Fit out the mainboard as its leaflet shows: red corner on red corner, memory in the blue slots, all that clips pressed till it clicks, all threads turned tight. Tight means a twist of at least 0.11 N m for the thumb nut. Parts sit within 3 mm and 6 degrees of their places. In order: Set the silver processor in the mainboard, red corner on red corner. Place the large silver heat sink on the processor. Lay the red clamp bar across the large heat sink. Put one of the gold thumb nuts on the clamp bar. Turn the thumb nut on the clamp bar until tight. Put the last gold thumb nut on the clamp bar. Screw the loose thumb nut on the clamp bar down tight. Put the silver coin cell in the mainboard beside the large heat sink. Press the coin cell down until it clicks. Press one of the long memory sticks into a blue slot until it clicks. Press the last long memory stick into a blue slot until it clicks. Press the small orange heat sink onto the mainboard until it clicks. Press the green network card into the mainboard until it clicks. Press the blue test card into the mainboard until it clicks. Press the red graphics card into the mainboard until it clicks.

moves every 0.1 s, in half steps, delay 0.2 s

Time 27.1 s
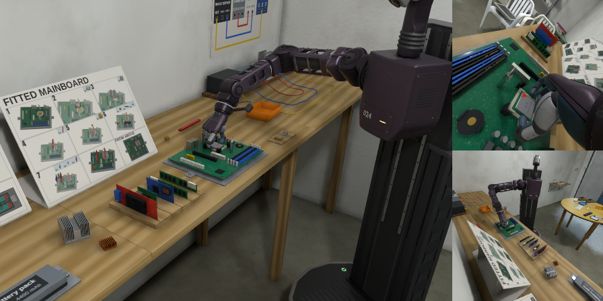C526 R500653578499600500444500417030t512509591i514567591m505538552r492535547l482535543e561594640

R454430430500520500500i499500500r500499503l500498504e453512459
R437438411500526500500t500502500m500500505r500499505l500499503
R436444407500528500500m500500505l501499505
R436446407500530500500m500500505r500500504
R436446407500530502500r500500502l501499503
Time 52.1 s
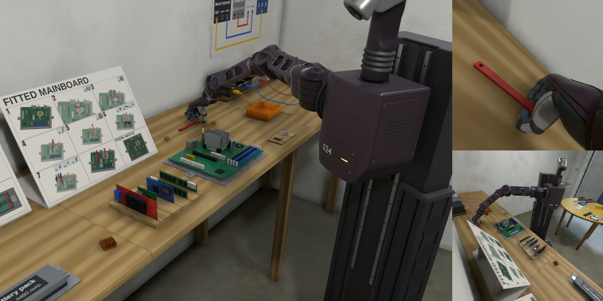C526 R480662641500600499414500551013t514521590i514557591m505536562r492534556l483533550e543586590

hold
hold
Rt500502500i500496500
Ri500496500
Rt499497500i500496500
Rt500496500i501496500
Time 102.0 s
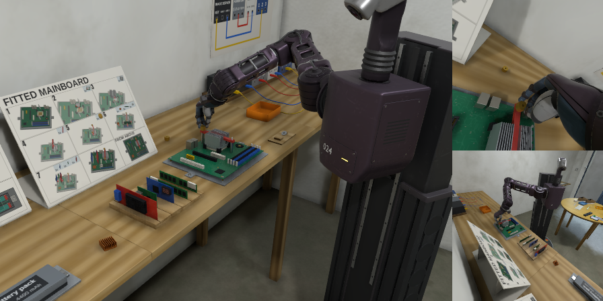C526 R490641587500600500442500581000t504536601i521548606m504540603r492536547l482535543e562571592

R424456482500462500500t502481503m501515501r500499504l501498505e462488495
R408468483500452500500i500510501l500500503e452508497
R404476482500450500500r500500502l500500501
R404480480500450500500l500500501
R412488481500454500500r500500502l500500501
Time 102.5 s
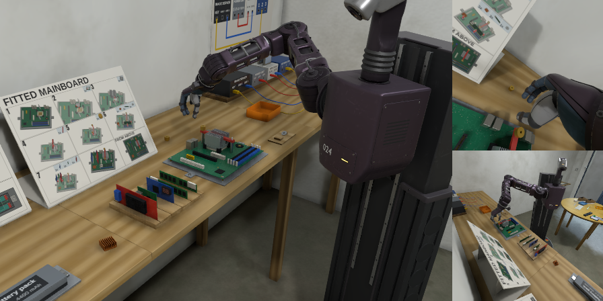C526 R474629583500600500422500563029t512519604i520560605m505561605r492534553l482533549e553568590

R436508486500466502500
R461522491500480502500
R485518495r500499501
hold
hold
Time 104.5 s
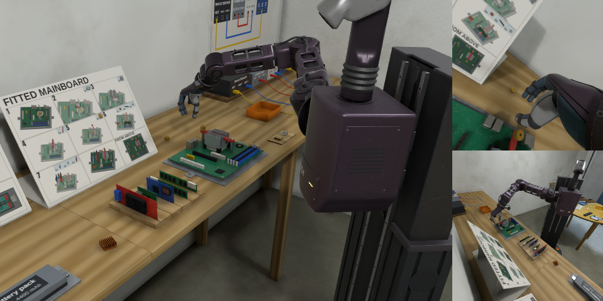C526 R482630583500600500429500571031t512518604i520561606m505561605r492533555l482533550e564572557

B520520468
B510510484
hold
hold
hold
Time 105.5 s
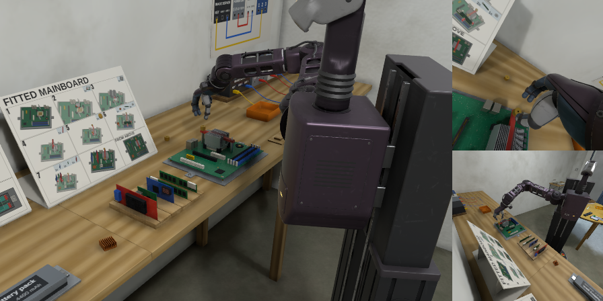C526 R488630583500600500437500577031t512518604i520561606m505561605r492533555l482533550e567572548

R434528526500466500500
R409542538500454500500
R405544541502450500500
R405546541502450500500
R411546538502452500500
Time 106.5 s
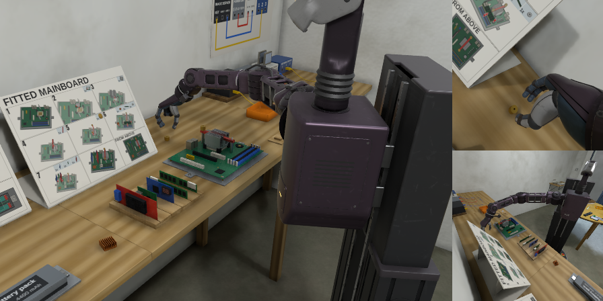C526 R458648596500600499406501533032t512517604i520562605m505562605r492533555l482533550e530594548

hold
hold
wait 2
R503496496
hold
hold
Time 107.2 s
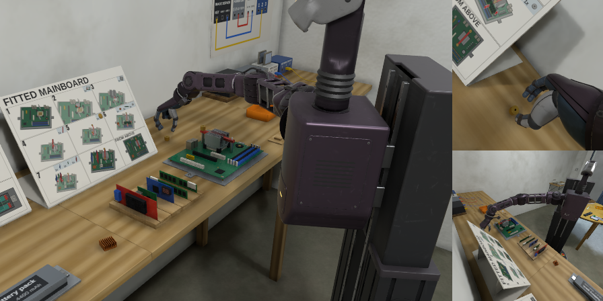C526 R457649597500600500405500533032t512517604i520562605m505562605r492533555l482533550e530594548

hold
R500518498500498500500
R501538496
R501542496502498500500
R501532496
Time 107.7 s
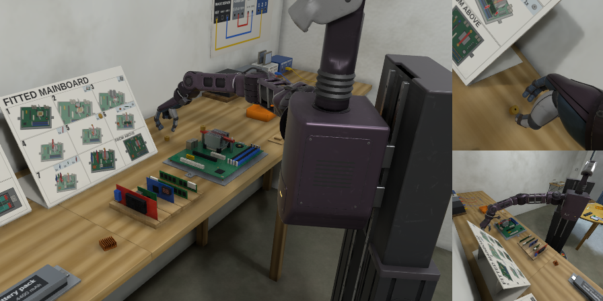C526 R458651596500600500405500532032t512517604i520562605m505562605r492533555l482533550e529596548

R501516496
R501504496
hold
hold
Rt500504500i500496500m500495500
hold
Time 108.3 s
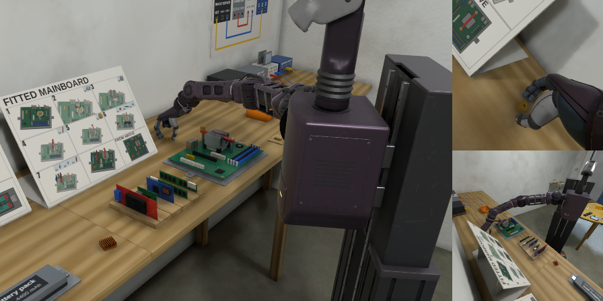C526 R458657596500600500405500531032t512517604i520562605m505562605r492533555l482533550e528598547

Rt500504500m500495500
Rt500503500i500496500m500495500
Rt500503500m500495500
Ri500496500m500495500
Rt500503500i500496500m500495500
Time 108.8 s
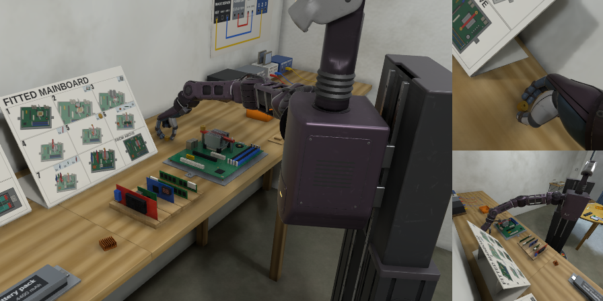C526 R458657596500600500405500531020t513522604i520556605m505554605r492533555l482533550e528598547

Rt500503500m500495500
Rt500503500i500496500m500495500
Rt500498501i500496501m500499500
Rt500498500i500496500
Ri500495500m500501499
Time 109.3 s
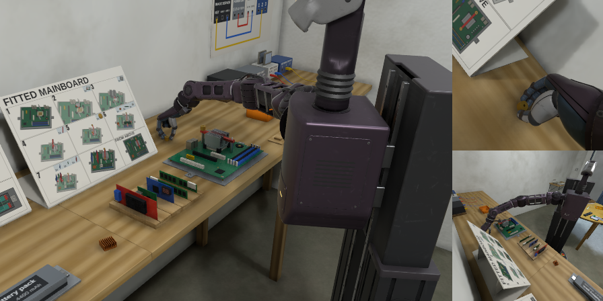C526 R458657596500600500405500531014t513523605i520550606m505549606r492533555l482533550e528598547

Rt500503499i499498499m500498499
Rt501513497i499495498m500495498r500500499l500500499
Rt502521494i498492497m499491496r500500497l500500498
Rt503524492i498489496m499490496l501500498
Rt502515495i498491496m499493497l501500498
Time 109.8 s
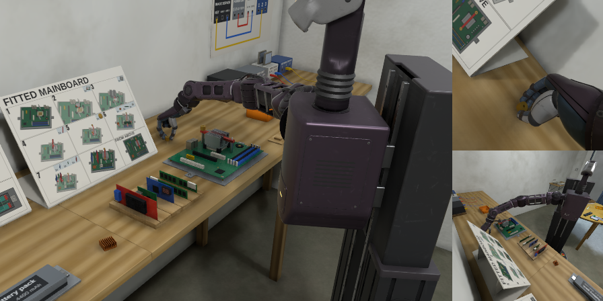C526 R458657596500600500405500531009t512526604i521549606m505546604r492533554l482533549e528598547

Rt502513496i497489496m500495498r500500498l501500498
R500494498m500496498r500500498
R500482498r500500498l500500498
R501472496
R501466496m500497498r500500498l500500498
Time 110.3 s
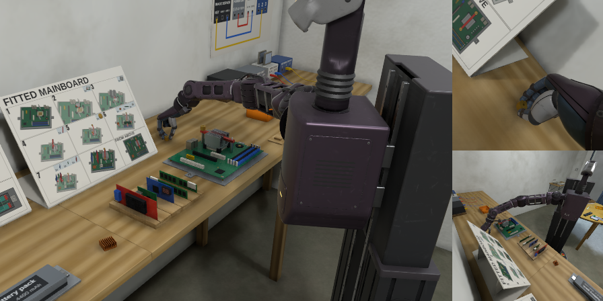C526 R458656597500600500405500532008t513527604i520550606m505545604r492533551l483533546e528597547

R503472496
R502484498
Rt501513496r500501499l500501499
hold
hold
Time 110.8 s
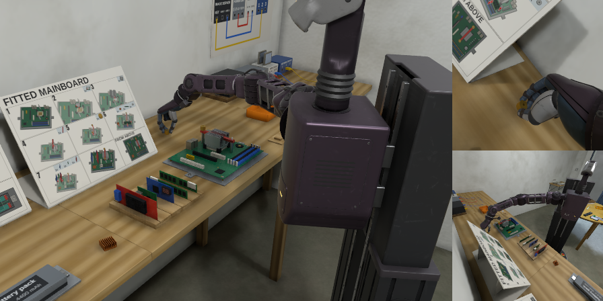C526 R458651597500600500405500531008t513527604i520550606m505545604r492534549l482534544e530595548

R505464493500498500500m500497499r499501499l500501499
R516432489500496502500
R551424477500488502500t501514495i498488495
R585440461498478502500t501517494i497487494m500495497r500501499
R605456451498472502500t502519493i497486494m500494497
R612466446497470504500t503520493i497486494r500501499e617436495
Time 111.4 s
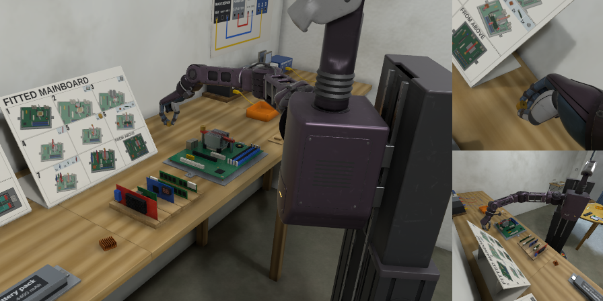C526 R466638592499600500403499524008t512527604i521549605m505545604r491535548l482535543e544586551

R612472446495470503500i497485494m499493497e609446484
R614474446495470503500
R612476448496470501500
R612478448496468501500
R605492451496470501500
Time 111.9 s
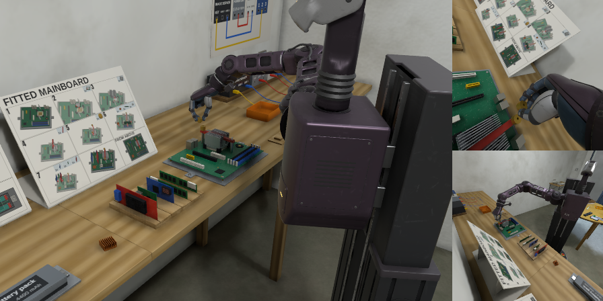C526 R495631579497600499400496498007t512527604i520549606m504544604r492536547l482535543e573571547

R592508456498474502500
R558536472498484502500
R525554486498492500500
R503544496t503517494i497486494m501496498
Rt502515495i498487495m501497498
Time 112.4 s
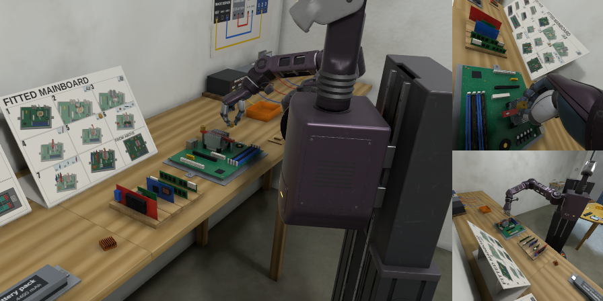C526 R514635571495600496402495481007t512527604i520549606m504544604r492536547l482535543e587573541

Rt502514495
hold
hold
hold
hold
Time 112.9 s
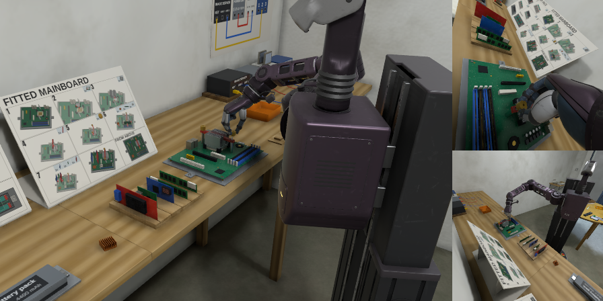C526 R514638571496600496402495480007t511527604i522548605m505545604r492536547l482535543e587574541

R498500500
hold
Rt504515496m499497499
R496500497
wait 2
R497500495504500501500
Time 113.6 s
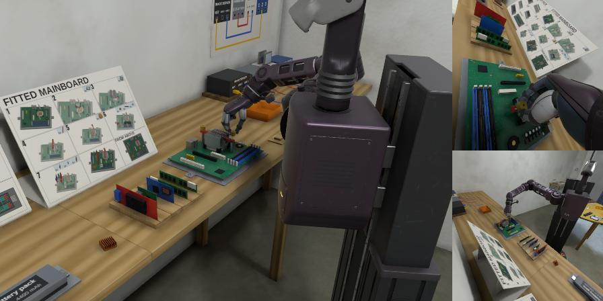C526 R513638571496600496402495480007t512527604i522548605m505545604r492536547l482535543e586574541

R495500495506500501500
R497500495
hold
R498504498
R498508498
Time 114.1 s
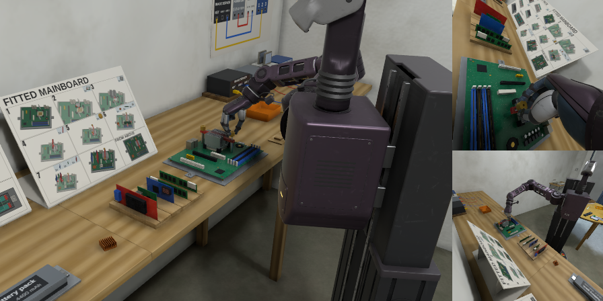C526 R513638571495600499402495480007t512527604i522548605m505545604r492536547l482535543e587573541

R498512498t505515495i496487495m500496498
R498514498
Rt505517494i495485494
Rt505518493i495484493m500496498
Rt506520493i495482492m500495498
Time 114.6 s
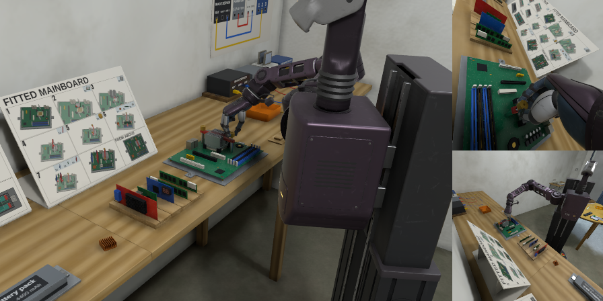C526 R513640571495600499402495480006t512528604i521549606m505544604r492536547l482535543e586574541

hold
Rt506519493
R500504498
R500494498
R500490498
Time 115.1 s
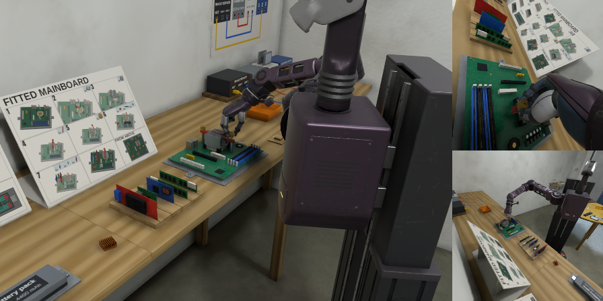C526 R513640571495600499402495480006t512528604i521549606m505543604r492536547l482535543e586574541

hold
R498494498t504514496i496484494m501500500
hold
Rt503514495i497484493
Rt501515495m500501500
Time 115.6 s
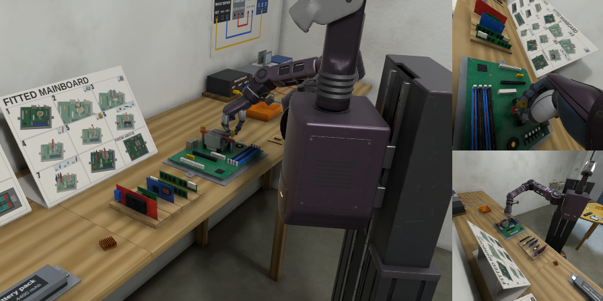C526 R513638571495600498402495480007t514527604i520550606m505543604r492536547l482535543e587573541

R498500500491498502500
R500500502483498503500
R499502504479498502500
R499502504480498500500
Rt506515495m500498499
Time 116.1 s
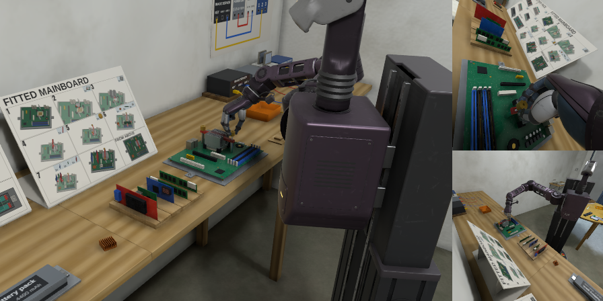C526 R513639571494599489402492480007t511527604i522548605m505544604r492536547l482535543e585576542

R500500500496500499500
R500502498
R498506498
R498512498
R498514498
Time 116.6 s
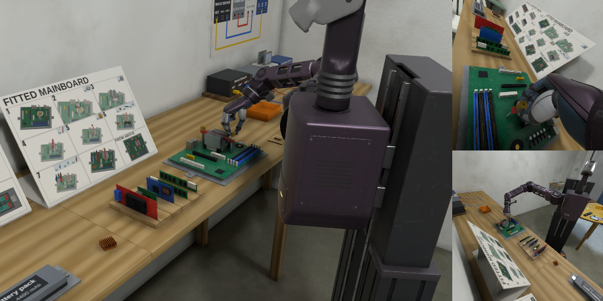C526 R513639571494598483403491480007t512526604i522548605m505544604r492536547l482535543e583578543

Rm500499500
hold
Rt506517494i494484493
Rt506519493i494483492m500498499
Rt506521492i496482492m500497499
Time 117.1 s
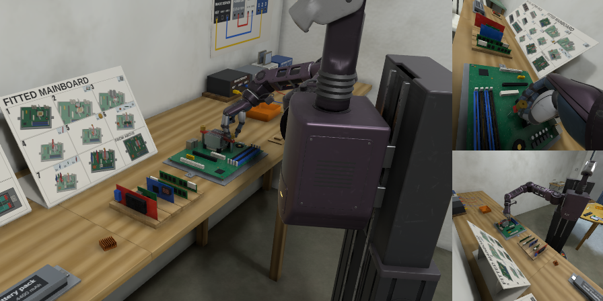C526 R513641571494598484403491480006t512527604i522549606m505543604r492536547l482535543e583578543

Rt500511497i502489496m500501500
R498500498t496500500i505498500m500503501
Rt495498500i505501500m500505501
Rt497496500i501503500m500506501
Rt498491499i501509499m501515501r500500501l500500501
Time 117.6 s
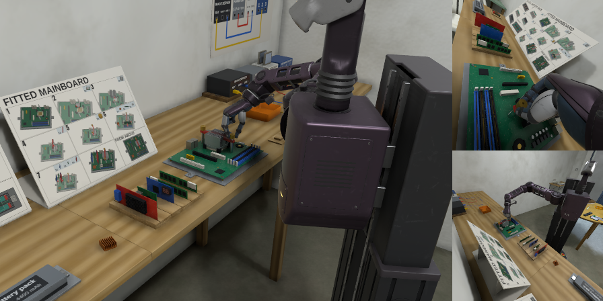C526 R513641571494598484403491480009t514525605i520551606m505542603r492536547l482535543e583578543

Ri500509499m501518501r500497503l501498502
Rt500497500i500505499m500512501r500498505l500498504
Ri500501500m500504501r500499503l500499503
R500496492509500496500i500499500r500500502l500500502
R501492484528502491500t500502500r500501503l500500501
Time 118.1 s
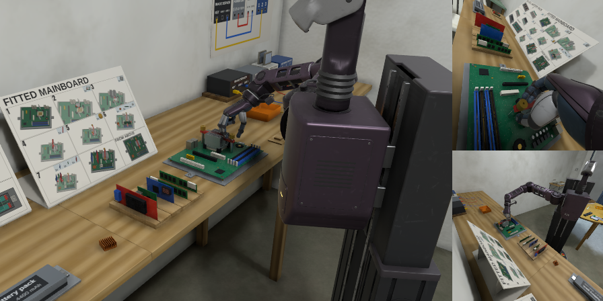C526 R513641571494598484403491480029t512518604i520560605m505560605r492533551l482533546e583578543

R506488471532502490500t500501500m500499500l500500501
R514488458520500493500r500501503l500500501
R517494473r500500502l501500501
R515498507l501500501
R508500532l500500501
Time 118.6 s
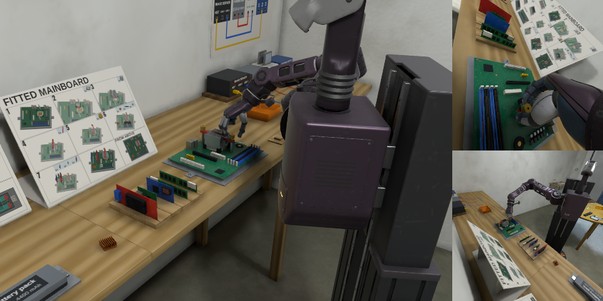C526 R515640566500600500402500479027t513520604i520559605m505559605r492535554l482533548e589570539

R499500540l500500502
R494500544
R490502543m499494499
R478502528i498495499
R455500500i499495500
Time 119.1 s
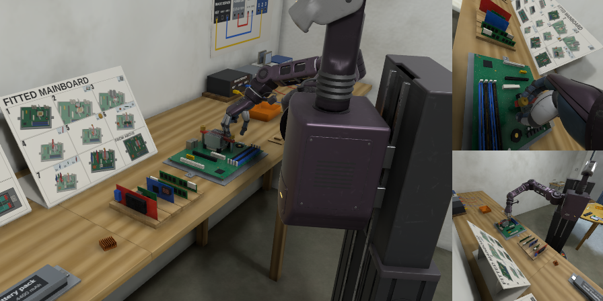C526 R516639574500600500402500479029t513520604i521564606m505559605r492534555l482533550e585574542

R452498473i500499500m500501500
R476498457502500500500m500501500
R501498449
R510498445e523474484
R525498452t508501501
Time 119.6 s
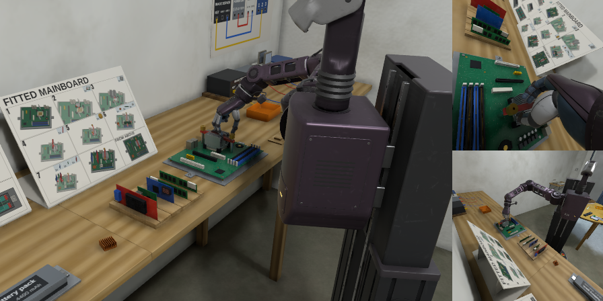C526 R509640570500600501402500480027t505519604i520559605m505559605r492534555l482533550e583573543

R546498472t513507501
R548500503
R523502527t501502500
R499502538t499500500
R490500541
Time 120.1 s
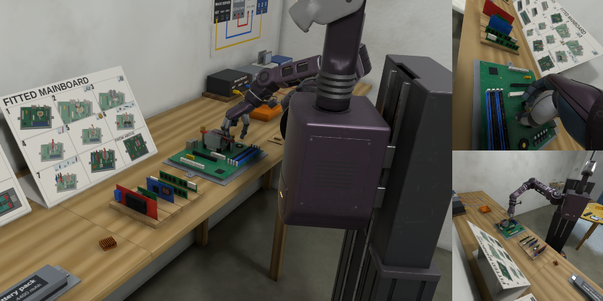C526 R518640566499600501402499479026t514520605i520559605m505559605r492534555l482533550e590571539

R490500545m499495499
R490500543t499500500m499493499
R478500528m500498500
R455500502i499495500
R452498473i500499500m500501500
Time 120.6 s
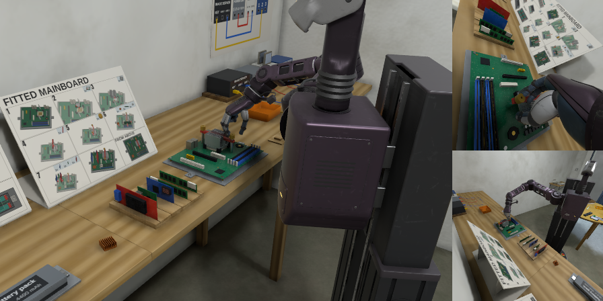C526 R515640576499600500402499479026t513520605i520560605m505558605r492534555l482533550e584575542

R476498457
R501498449
R511498443
R526498450t508501500
R546498470t514506500
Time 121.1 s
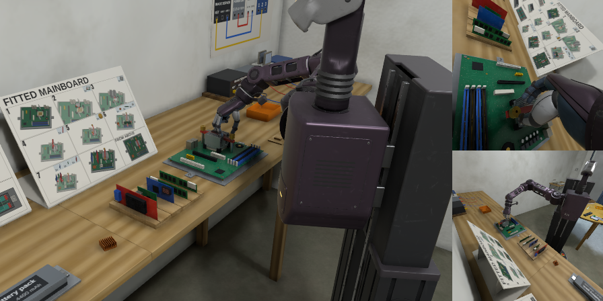C526 R510640568500600501402500480031t501515604i520558605m505559605r492534555l482533550e585571542

R546498503
R525502527t501501500
R501502539
R490502543t498500500
R490500545m499495499
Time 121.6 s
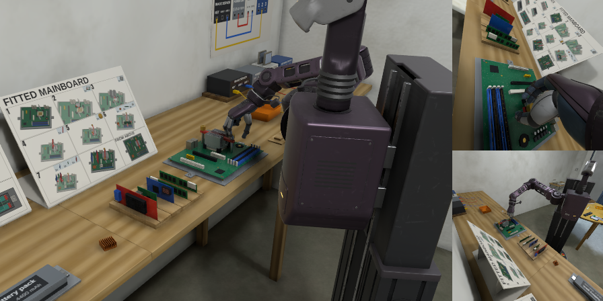C526 R517640568499600500402499479028t514520604i520559605m506563606r492534555l482533550e589572539

R490500543t499500500m499493498
R478500528i498495499m500498499
R455500502i498495499
R450498485i499499500
R470498486
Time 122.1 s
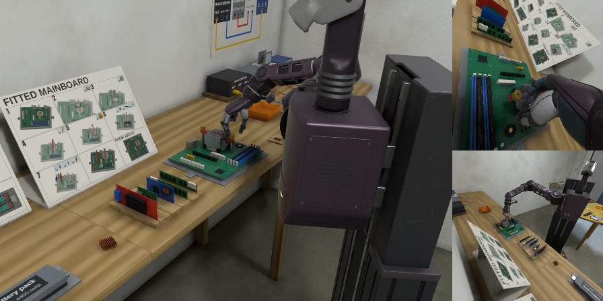C526 R513640576499600500402499479026t513520604i520559605m505558605r492534555l482533550e583575543

hold
Ri501500500
R498500498m500501501
R499500494
R502498478
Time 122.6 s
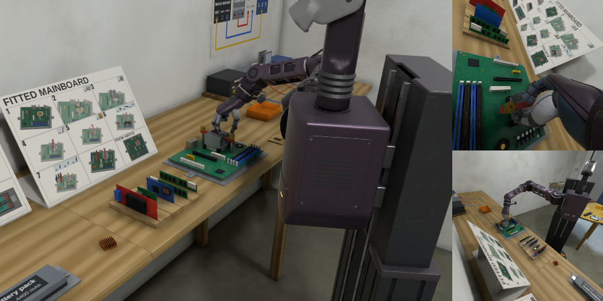C526 R508640575500600500402500479026t513520604i520558605m505558605r492534555l482533550e581575544

R507498461
R510498447
R515500444
R534498460t512503501e532484480
R551498487t513508500
